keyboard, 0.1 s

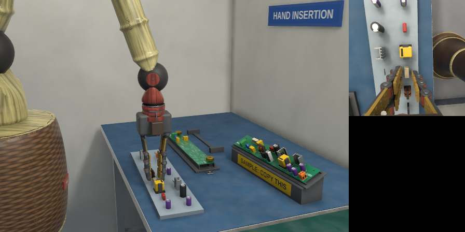R -63 423 976, -1 100 0, -96 -1 -27, 22. Base. Camera 466, 0 25 97, 100 2 0

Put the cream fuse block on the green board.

> f3 x22
